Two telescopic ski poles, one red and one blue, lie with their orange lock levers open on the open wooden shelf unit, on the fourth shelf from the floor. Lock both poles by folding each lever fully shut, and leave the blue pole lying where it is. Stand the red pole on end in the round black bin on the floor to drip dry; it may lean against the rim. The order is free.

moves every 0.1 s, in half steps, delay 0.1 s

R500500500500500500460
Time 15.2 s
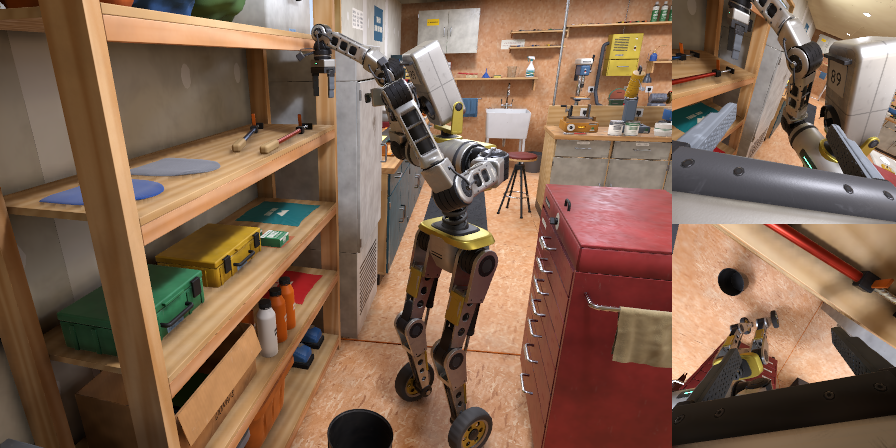C520 R487532685500600500451500587110e546511661 L537525593499507600599487502110e574582529

R495502503498502502460
R491508506493506505460
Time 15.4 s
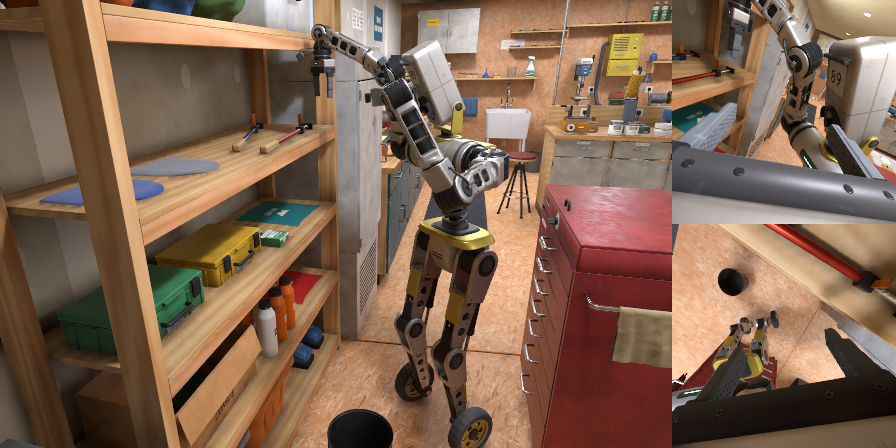C520 R487532685500600500451500587080e546511661 L538525593499507600599487502110e574582529

R486512509488510508460
R482512511487512512460
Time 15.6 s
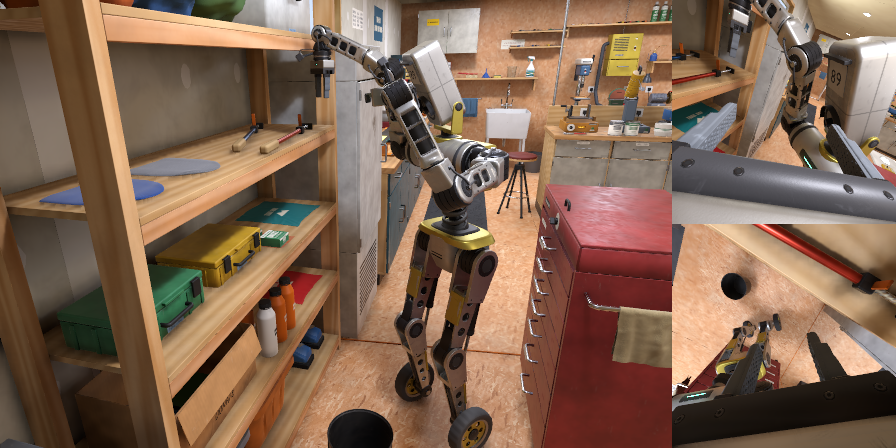C520 R486533686498600497454502589041e546511662 L537525592499507600599487502110e574582529

R476514518485514515470
R467518524482516519500
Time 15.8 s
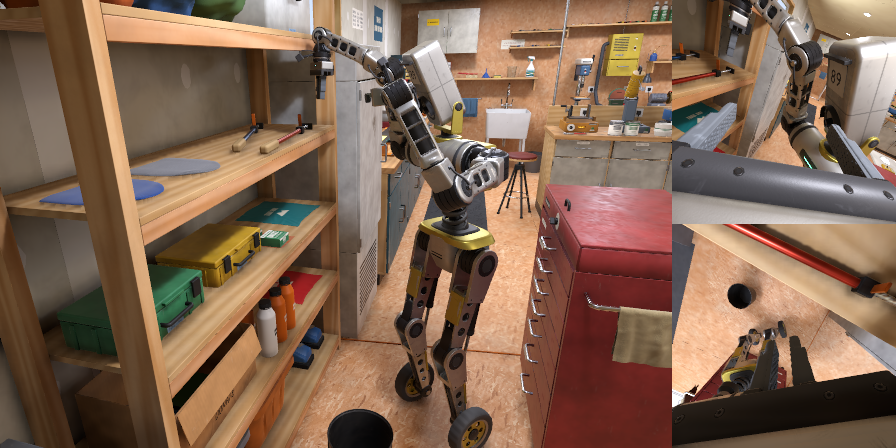C520 R483534687492599492458504591001e546511663 L537524593499507600599487502110e574582529

R459520531483518523500
R456520534484520527500e509492516
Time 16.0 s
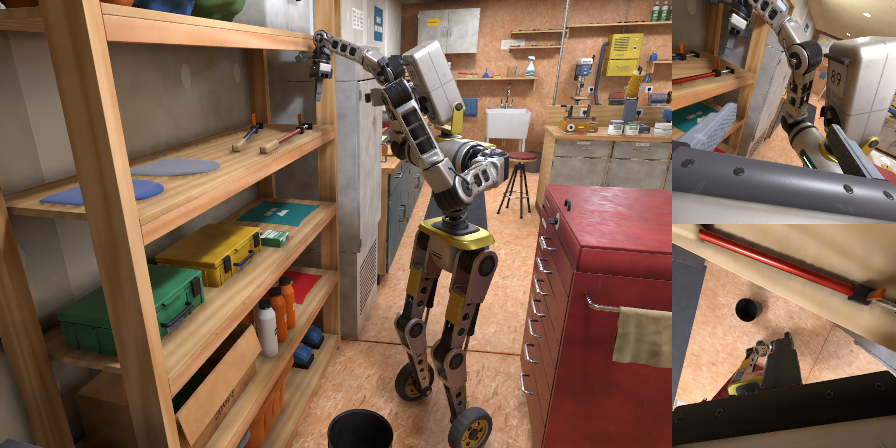C520 R479536690484598485463508593000e546510664 L538524592499507600599487502110e574582529

R454518538488518530500e502496511
R451516543492516531500e485506495
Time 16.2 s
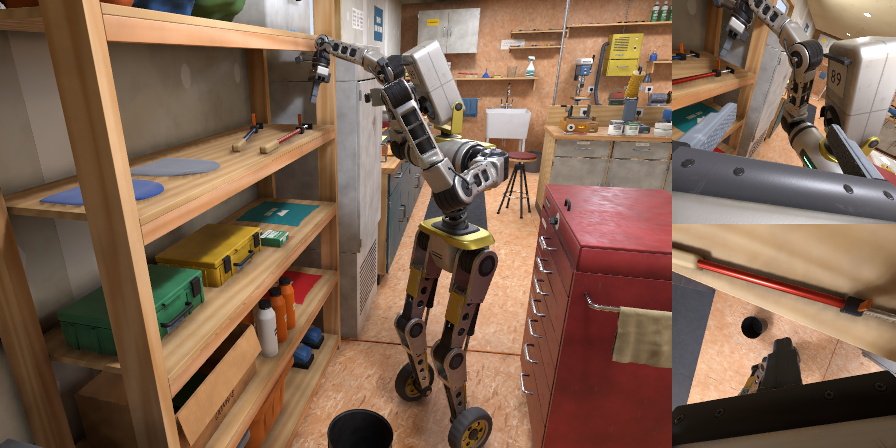C520 R474538694473594481470510595000e547509666 L537524592499507600599487502110e574582529

R444514548498516532500e474512487
R440512553506514534500e477510491
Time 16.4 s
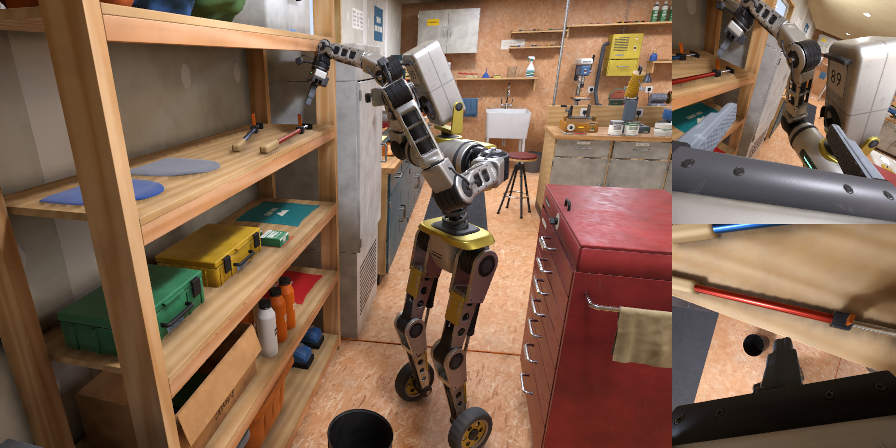C520 R469540699461590481474509596000e545510666 L538524593499507600599487502110e574582529

R442510556512510533500e484506499
R442508556516506532500e487502506
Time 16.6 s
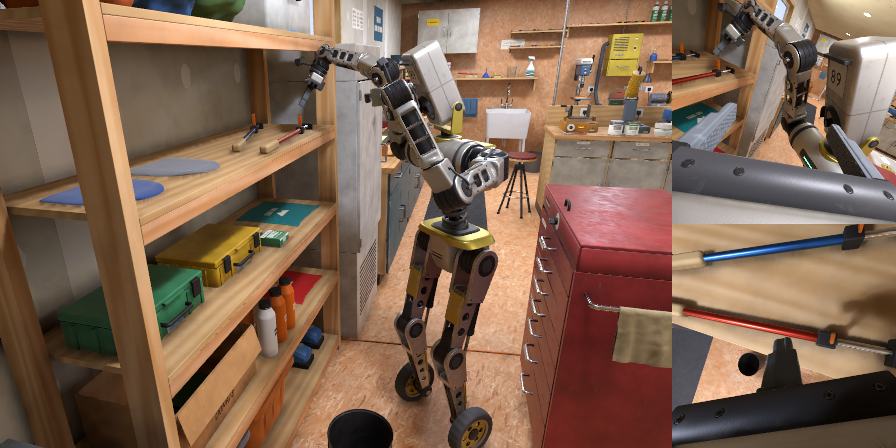C520 R462541705449585486478503598000e542511665 L537525592499507600599487502110e574582529

R440506555521504529500e484502507
R440504553526502525500e482504509
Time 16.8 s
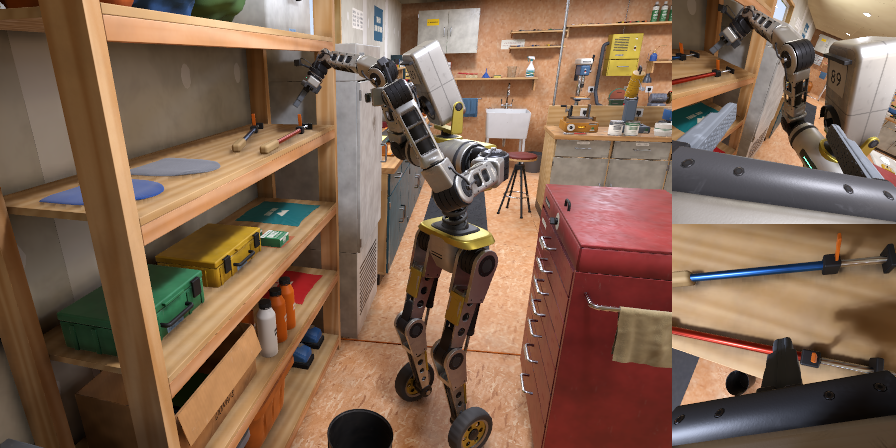C520 R456542711439579492480495598000e541511666 L538524593499507600599487502110e574582529

R443502550530498524500
R444502548533494521500
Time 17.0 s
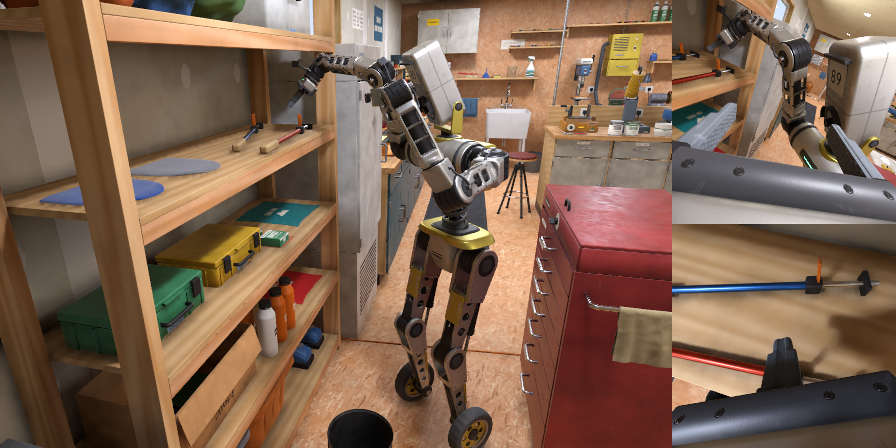C520 R449542717432573500482483597000e539512667 L537525593499507600599487502110e574582529

R444502546533492517500
R443500542534490515500
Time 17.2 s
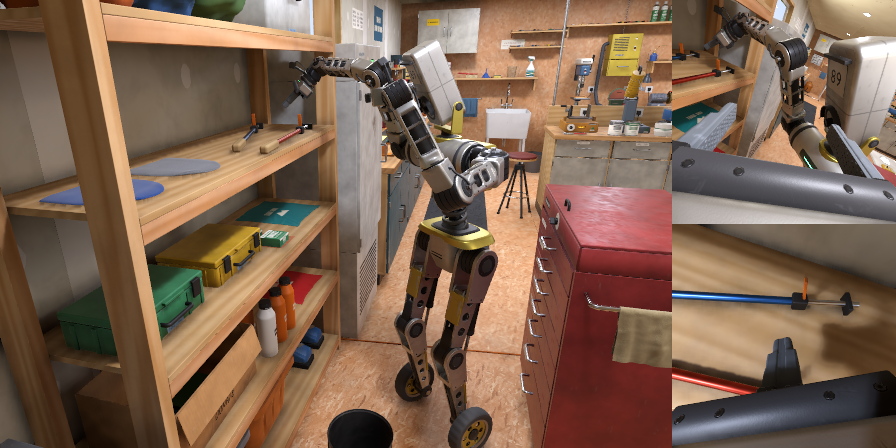C520 R443543722427568507481470594000e536513668 L538524592499507600599487502110e574582529

R445500540533488511500
R446502538533488507500
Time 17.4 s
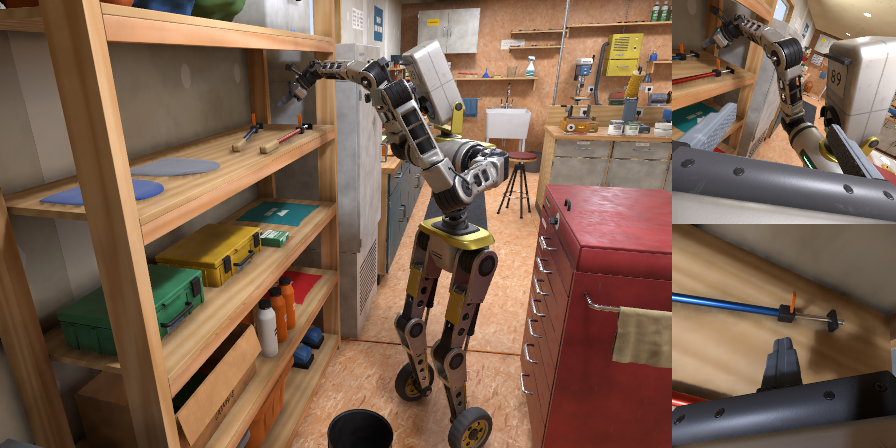C520 R437543727423563512479458588000e533514670 L537525592499507600599487502110e574582529

R444504534534486505500
R445504532535484501500
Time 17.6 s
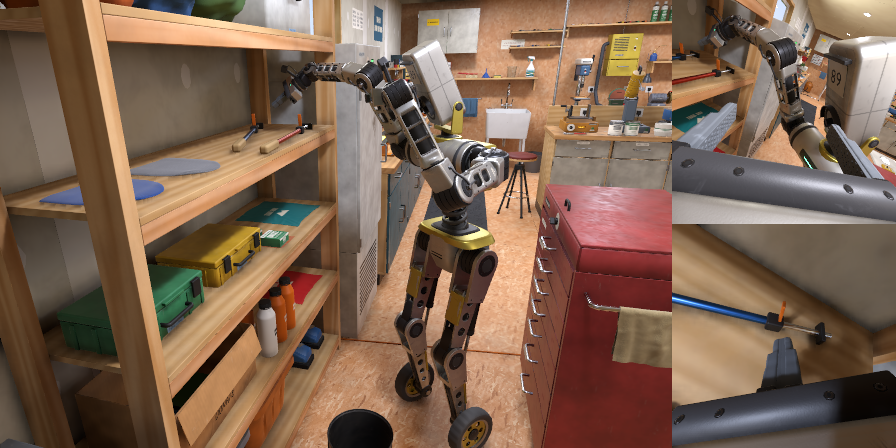C520 R431543731421560516476447581000e529515673 L538524593499507600599487502110e574582529

R445506530533482498500
R446508526530482494500
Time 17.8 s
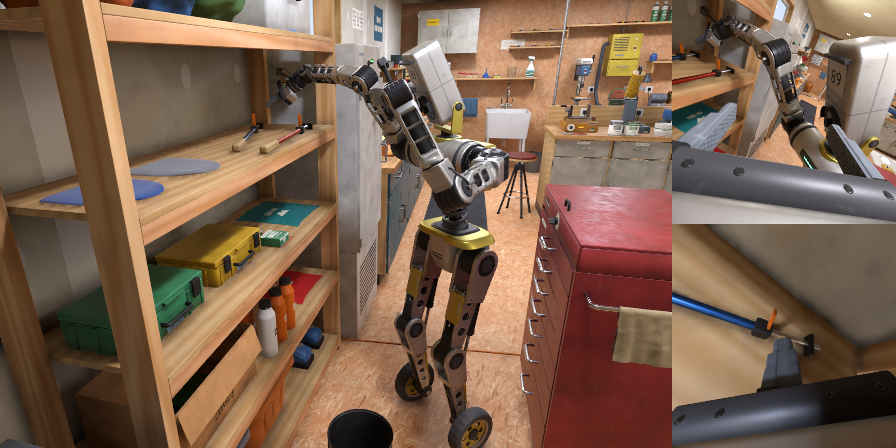C520 R425544734420558518471437572000e524517677 L537524592499507600599487502110e574582529

R446508524528482491500
R447510522529480489500
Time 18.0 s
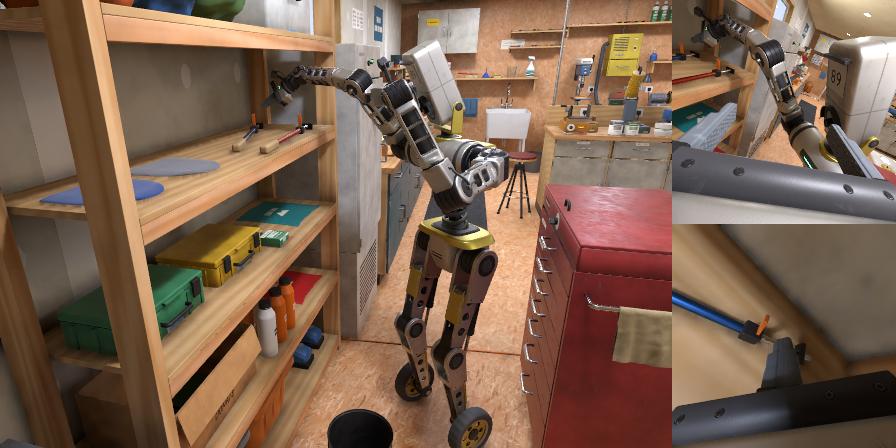C520 R419545737421558519464430562000e519520681 L538524593499507600599487502110e574582529

R456510518523482488500
R467508512516488491500
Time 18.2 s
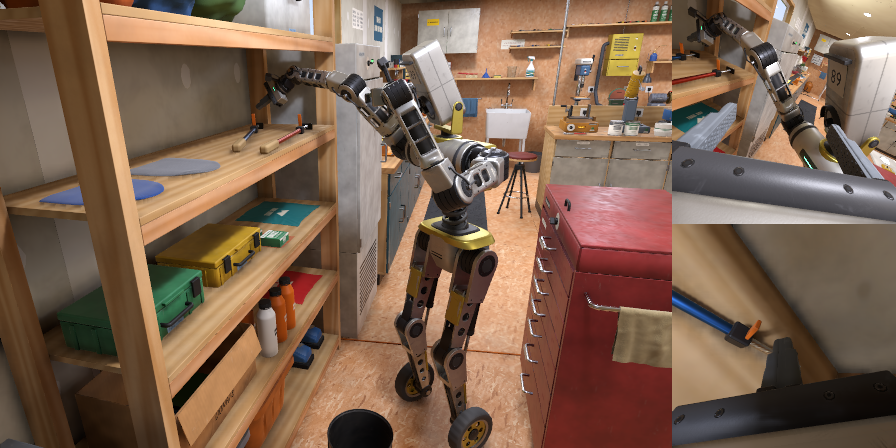C520 R413546739422560519456426552000e514524685 L537525592499507600599487502110e574582529

R476504506511492494500
R481504504509492494500
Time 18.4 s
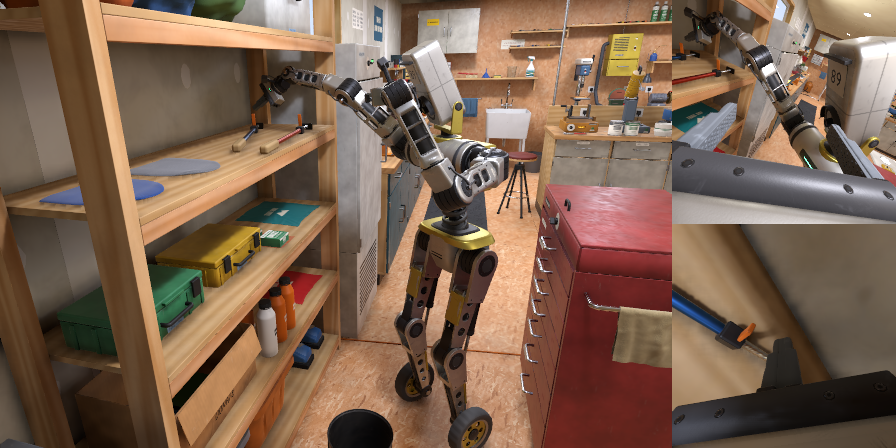C520 R410547741423561519452425546000e511528689 L537524593499507600599487502110e574582529

R487504504505494495500
hold
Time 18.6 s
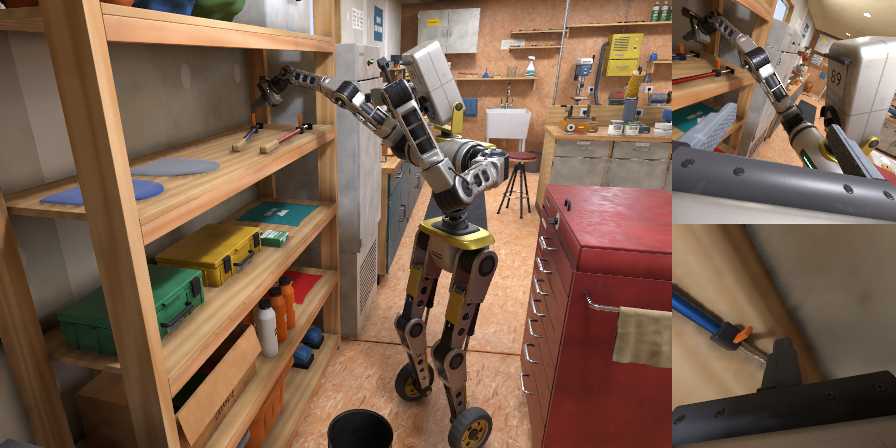C520 R408547741424563519449425542000e509531692 L537525592499507600599487502110e574582529

hold
hold
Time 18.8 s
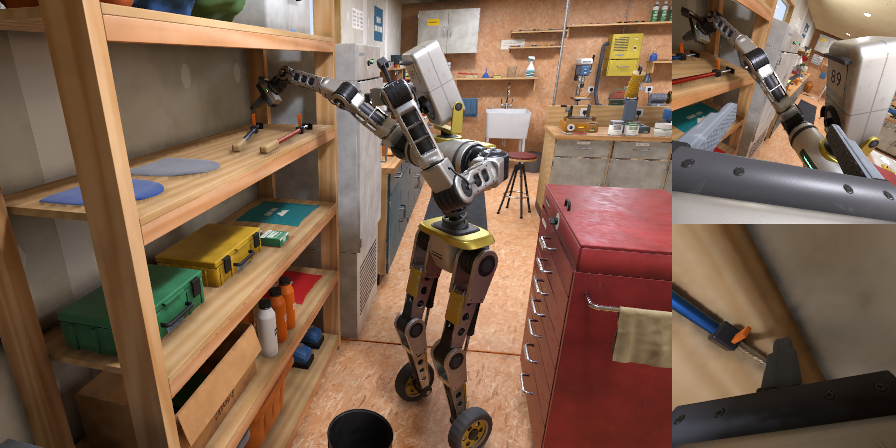C520 R408547741425563519448425542000e508532693 L537525593499507600599487502110e574582529

hold
R501520496
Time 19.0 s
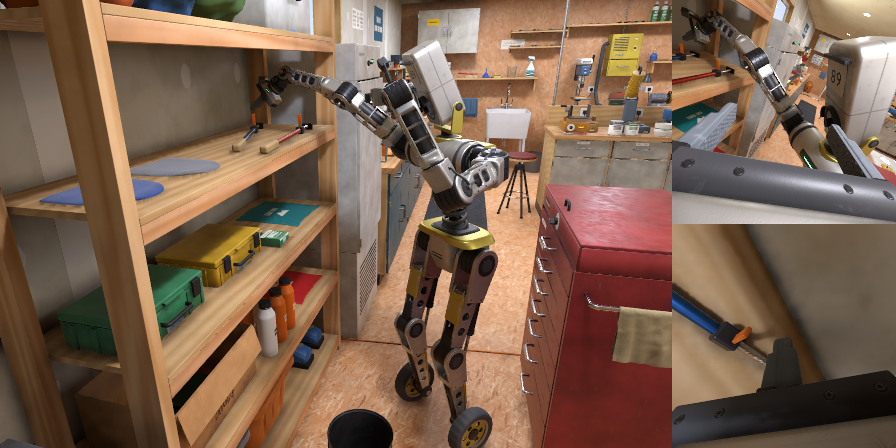C520 R408547741425563519448425542000e508532693 L538524592499507600599487502110e574582529

R504538489
R504538480e512486472
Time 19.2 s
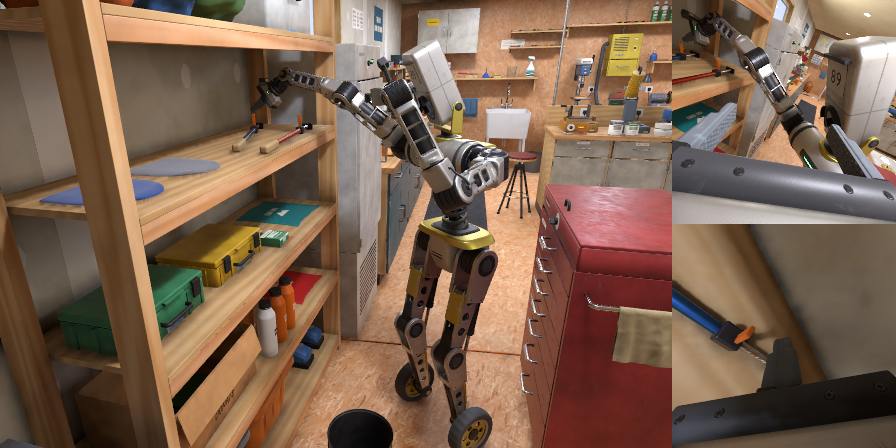C520 R408550740424563519448425542000e508531692 L537524593499507600599487502110e574582529

R505526476
R504510470
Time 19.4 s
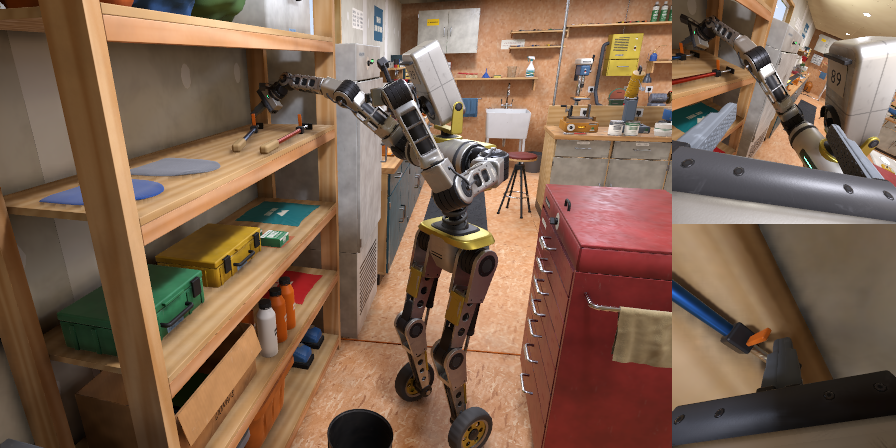C520 R408554738424563519448425542000e509530689 L537525592499507600599487502110e574582529

R503496464
R502498462
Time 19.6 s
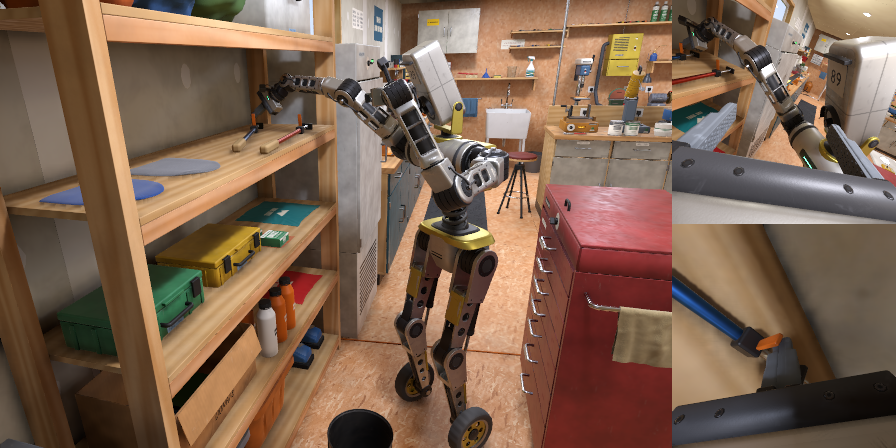C520 R409554735424563519448425542000e510528686 L537524593499507600599487502110e574582529

R501506464
R502514470
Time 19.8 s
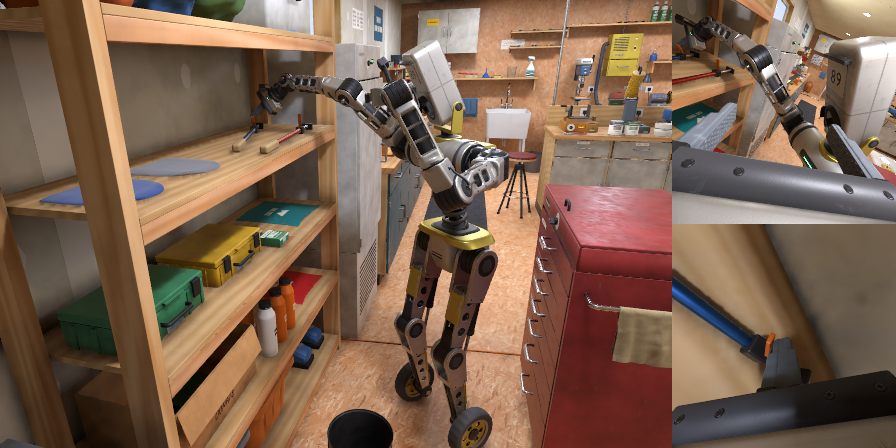C520 R409554730424563519448425542000e511528682 L538524592499507600599487502110e574582529

R501520476
R502524482
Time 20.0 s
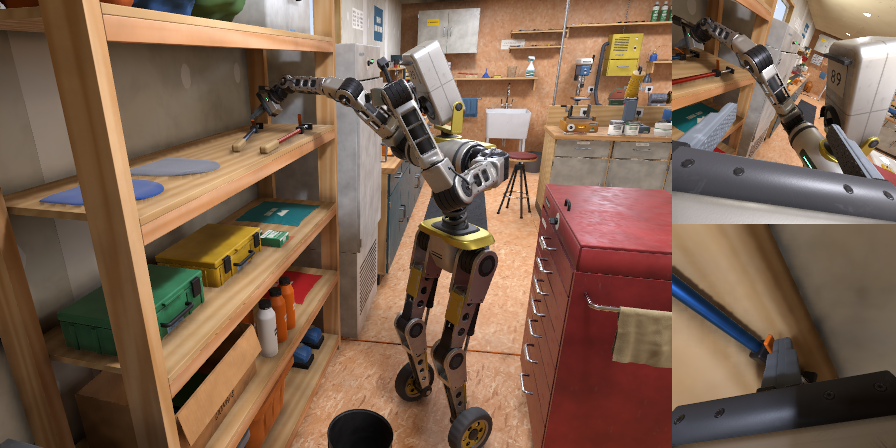C520 R409556727424563519448425542000e512527679 L537524593499507600599487502110e574582529

R500522488
R501514494
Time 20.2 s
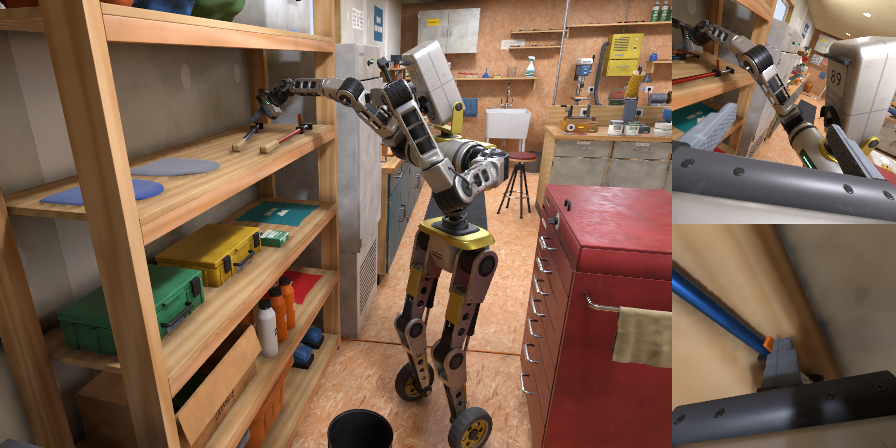C520 R409559726424563519448425542000e512527677 L537524592499507600599487502110e574582529

hold
R500504498
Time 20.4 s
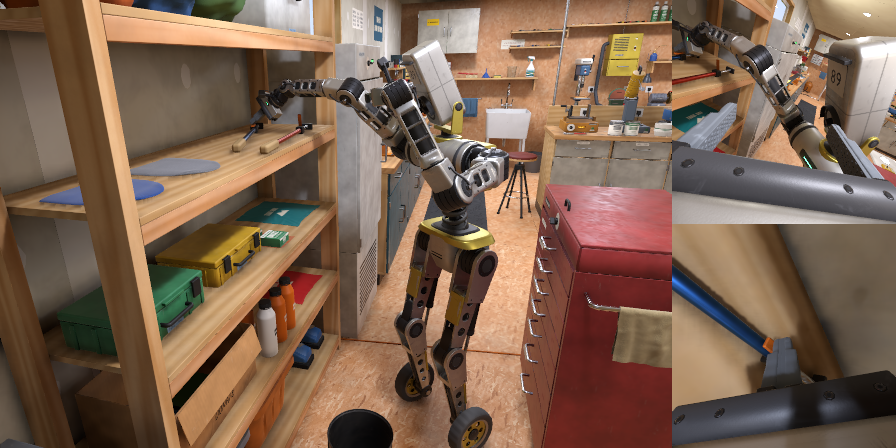C520 R409559725424562519449425542000e512527676 L538524593499507600599487502110e574582529

hold
R500500498
R506482499498502498500
R518460502499504496500
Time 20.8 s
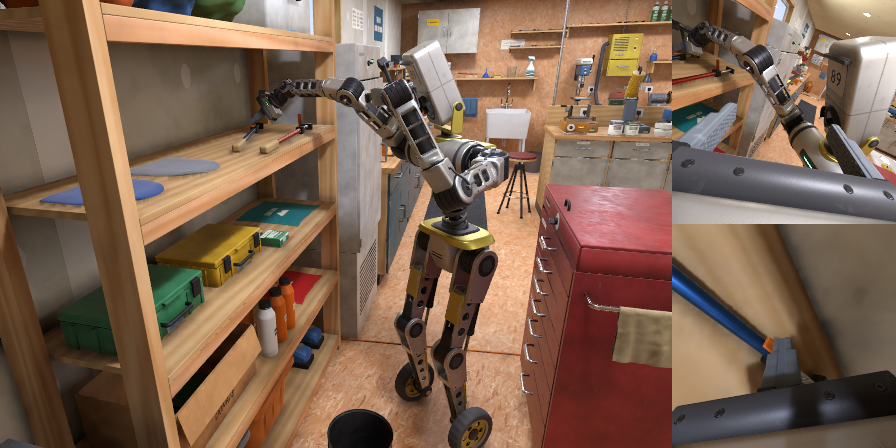C520 R409559725424562519449425542000e512527676 L538525593499507600599487502110e574582529

R549450508500506492500
R577454511505506487500
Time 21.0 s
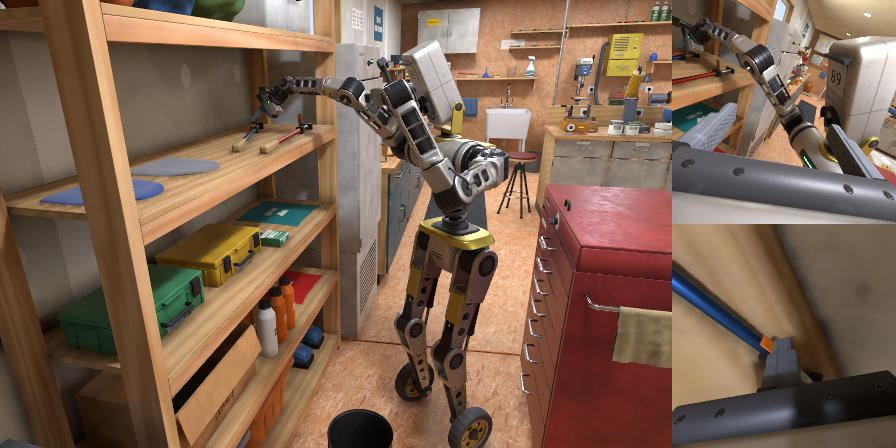C520 R411555725426564520448426543000e513527676 L537525592499507600599487502110e574582529

R580466516513502486500
R572480516519496485500
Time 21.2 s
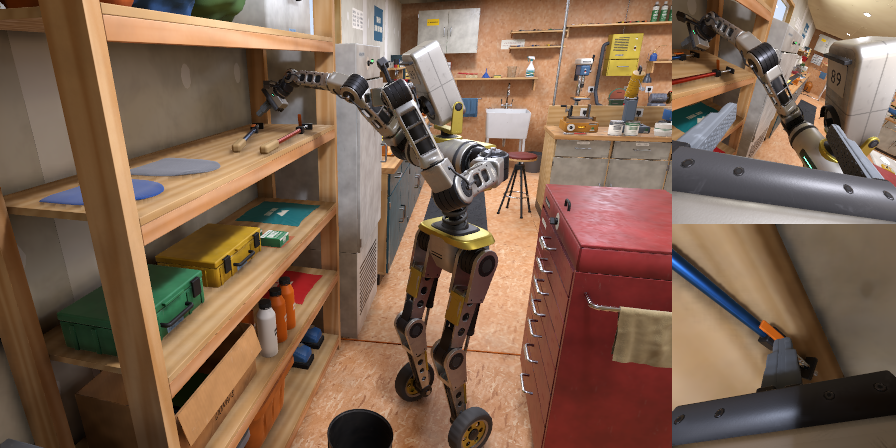C520 R419550726429567522446428543000e517523673 L537524593499507600599487502110e574582529

R583492514511502484500e544474472
R598496509497512483500e549476471
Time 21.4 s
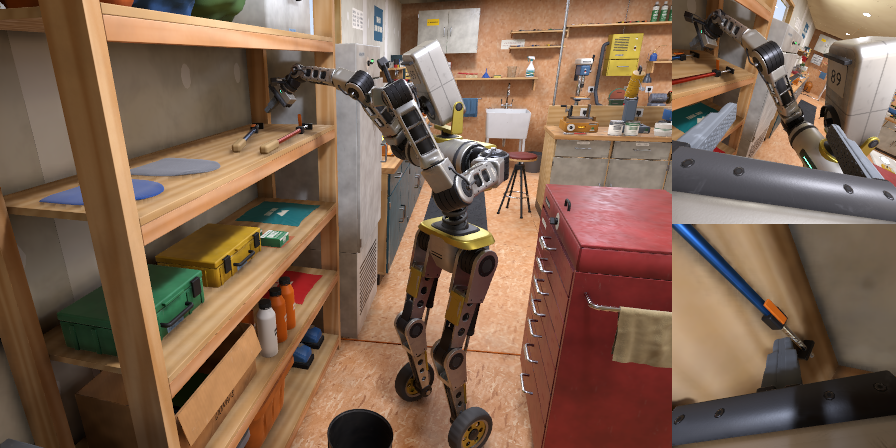C520 R427548728432569526442428537000e521521670 L538524592499507600599487502110e574582529

R591498504491514484500
R571500504491512486500
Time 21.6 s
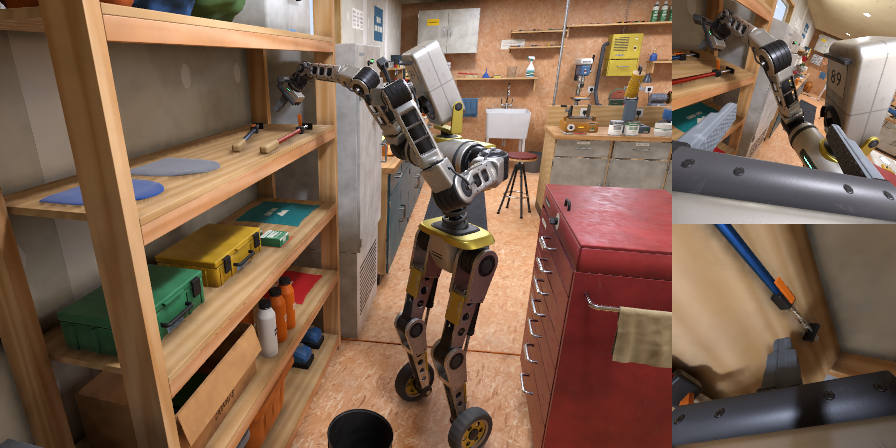C520 R438547729437572529439431540000e527518667 L537525593499507600599487502110e574582529

R553504502490510490500
R544502503491510492500
